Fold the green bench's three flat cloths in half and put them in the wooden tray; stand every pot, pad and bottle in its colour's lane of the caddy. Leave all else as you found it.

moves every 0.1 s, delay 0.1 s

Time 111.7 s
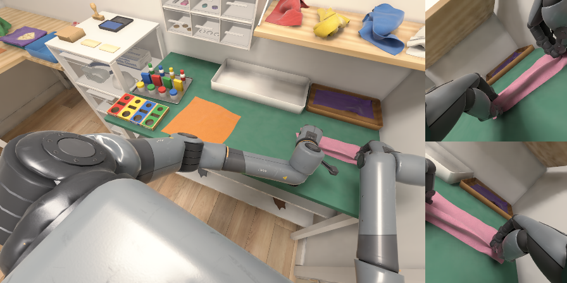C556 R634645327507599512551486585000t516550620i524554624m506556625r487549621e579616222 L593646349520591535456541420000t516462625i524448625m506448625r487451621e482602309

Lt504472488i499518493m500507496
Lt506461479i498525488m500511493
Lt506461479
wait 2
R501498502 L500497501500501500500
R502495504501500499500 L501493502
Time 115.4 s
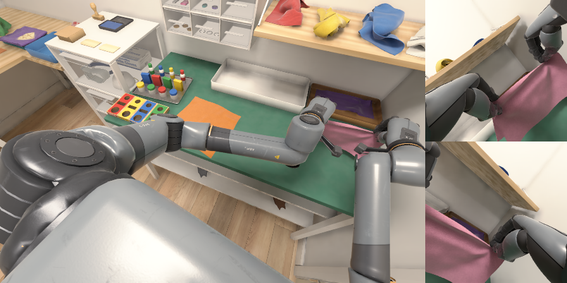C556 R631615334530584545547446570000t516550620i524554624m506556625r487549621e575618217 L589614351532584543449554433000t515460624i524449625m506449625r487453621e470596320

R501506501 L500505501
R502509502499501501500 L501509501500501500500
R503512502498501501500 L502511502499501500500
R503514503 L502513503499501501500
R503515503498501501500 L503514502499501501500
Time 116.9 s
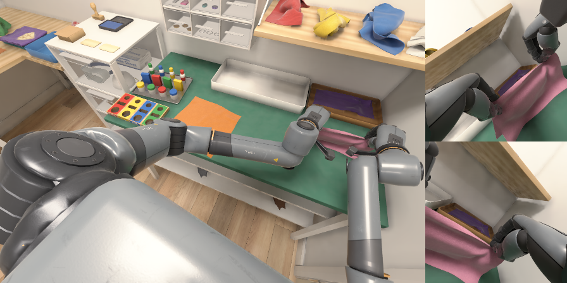C556 R633627336529587541549450571000t516550620i524554624m506556625r487549621e576618219 L591625353531587539446550432000t515460624i524449625m506449625r487453621e472598318

hold
B501500500
B508500500
B521500499
B535500497
B547500496
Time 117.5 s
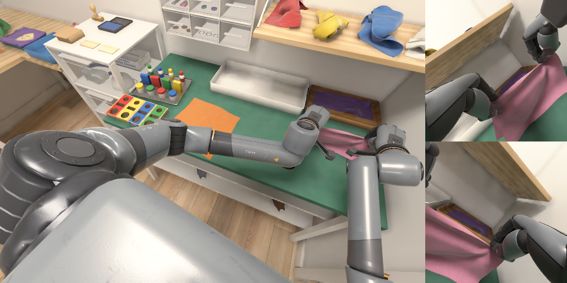C556 R634626337529586541549450571000t516550620i524554624m506556625r487549621e578618222 L591624353531586540446551432000t515460624i524449625m506449625r487453621e474598321

B555500495
B558500495
B557500495
L499499500 B552500496
B542500496
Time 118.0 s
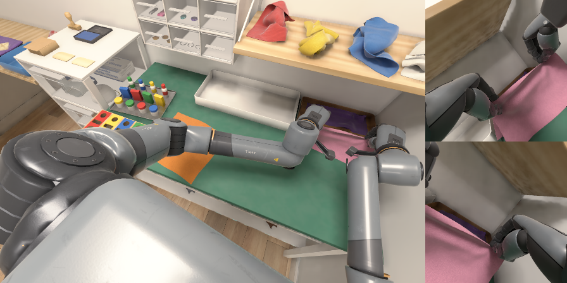C556 R633627336529587541549450571000t516550620i524554624m506556625r487549621e577618221 L591625353531587539446550432000t515460624i524449625m506448625r487453621e473598320

B530500497
B515500498
hold
hold
hold
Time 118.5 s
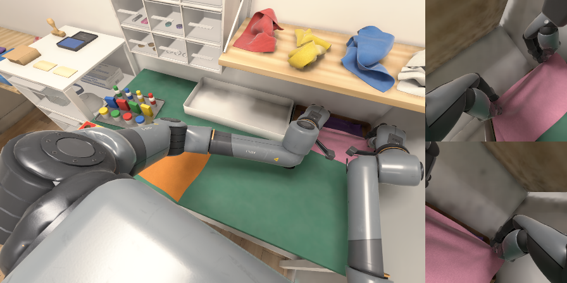C556 R633627336528587541549450571000t516550620i524554624m506556625r487549621e576618219 L591625353531587539446550432000t515460624i524449625m506448625r487453621e472598318

hold
hold
hold
hold
hold
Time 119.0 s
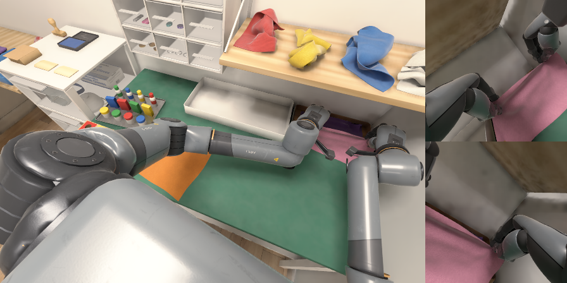C556 R633627336529587541549450571000t516550620i524554624m506556625r487549621e576618219 L591625353531587539446550432000t515460624i524449625m506448625r487453621e472598318

hold
R502500502 L502500502
R503500505 L503500505
R505500508 L505500508
R507500510 L506501510
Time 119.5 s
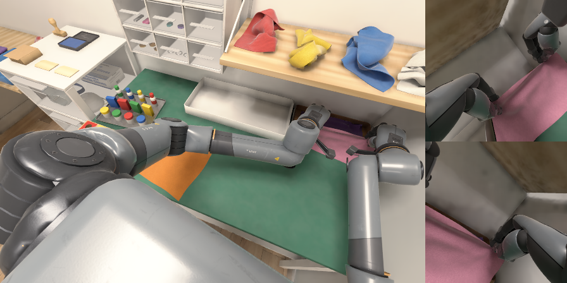C556 R634627338529587541549450571000t516550620i524554624m506556625r487549621e577617221 L592625354531587539446550432000t515460624i524449625m506448625r487453621e473597318

R508501512 L507501511
R508502513 L508502512
R507503513 L507502513
R506502512 L506503513
R505503512 L505505512
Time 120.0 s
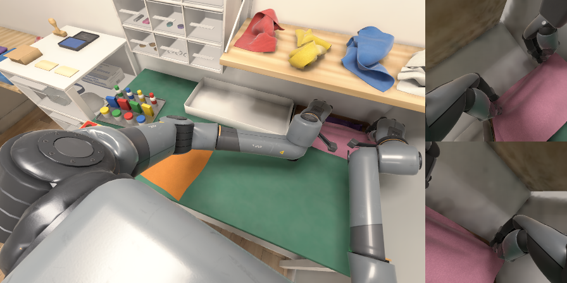C556 R638628344528587541549450571000t516550620i524554624m506556625r487549621e579615228 L596626361531587539446550432000t515460624i524449625m506448625r487453621e478595318

R505506512e507494509 L505506512
R505508512e509494508 L505507512
R505510511e508494508 L504509511
R504510511500500501500 L504510511
R504510510 L504511511499500500500
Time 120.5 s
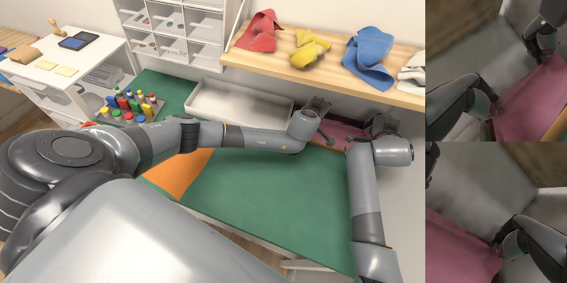C556 R641632351528587541549450571000t516550620i524554624m506556625r487549621e582612233 L598631368531587539446550432000t515460624i524449625m506448625r487453621e482594318

R505511511 L504511510
R505511511499500500500 L504510510
R504510511e506493511 L504510511500500501500
R504509511e509491509 L504510511
R505510510 L504510511499500500500
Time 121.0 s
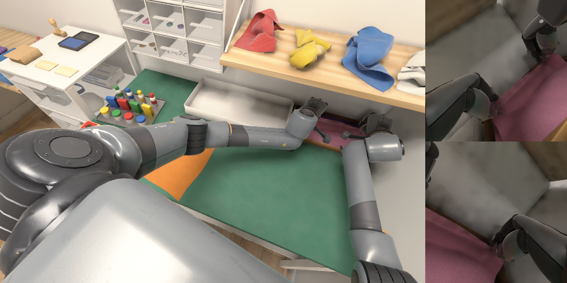C556 R643638357528588540550452572000t516550620i524554624m506556625r487549621e584608239 L601637374530587538446548432000t515460624i524449625m506448625r487453621e488593316

R505510511499500501500 L505509511499500500500
R504509511 L504509510
R504507509e503492511 L503508509
R503506506e505493507 L502505507
R502503504e504495505 L502503504
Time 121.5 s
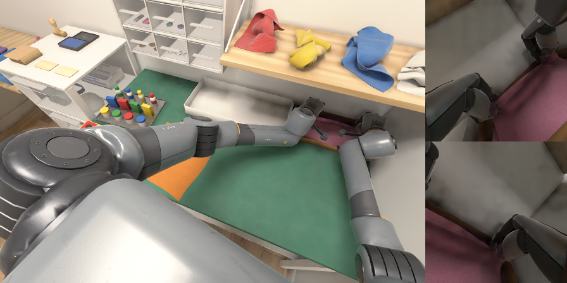C556 R645643362527588539550453572000t516550620i524554624m506556625r487549621e585603246 L603642379530588537445548431000t515460624i524449625m506448625r487453621e494591314

R501501502 L500502502500500501500
hold
L500499500
hold
hold
R500497499 L500496500500500499500
